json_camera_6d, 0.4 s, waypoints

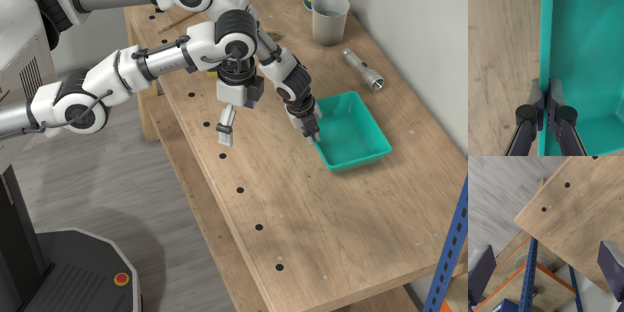R 7 -59 1481, 1 66 75, 40 -69 60, 96. L 198 -47 1950, 30 56 77, 90 -43 -3, 2. Camera 2363, -2 -66 -75
{"right": {"position": [0.007, -0.059, 1.481], "rotation": [-0.916, -0.294, 0.274, 0.401, -0.690, 0.602], "gripper": 0.096}, "left": {"position": [0.198, -0.047, 1.950], "rotation": [-0.313, -0.709, 0.632, 0.903, -0.429, -0.035], "gripper": 0.002}}

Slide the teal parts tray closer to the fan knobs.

{"right": {"position": [0.007, -0.060, 1.482], "rotation": [-0.916, -0.294, 0.274, 0.401, -0.690, 0.602], "gripper": 0.096}, "left": {"position": [0.168, 0.047, 1.869], "rotation": [-0.188, -0.735, 0.651, 0.936, -0.335, -0.107], "gripper": 0.000}}
